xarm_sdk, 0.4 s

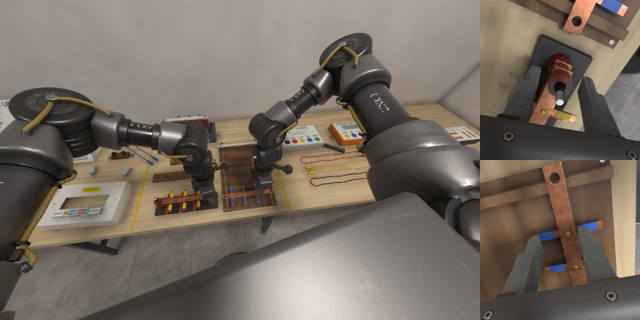R 386 -197 60, 0 0 -100, -98 19 0, 38. L 412 1 64, -1 0 -100, -100 0 1, 41. Base. Camera 120 -24 643, 57 -19 -80, -32 -95 0
right.set_servo_cartesian([386.0, -197.1, 59.8, 179.7, 0.2, -100.8])
right.set_gripper_position(295)
left.set_servo_cartesian([411.7, 1.1, 64.2, 179.7, -0.1, -90.0])
left.set_gripper_position(318)
base.move(0.0, 0.0, 0.0)

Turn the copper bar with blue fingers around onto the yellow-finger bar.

right.set_servo_cartesian([385.9, -177.7, 56.0, 179.7, 0.2, -100.8])
left.set_servo_cartesian([414.5, 11.3, 88.9, 179.8, -0.2, -90.1])
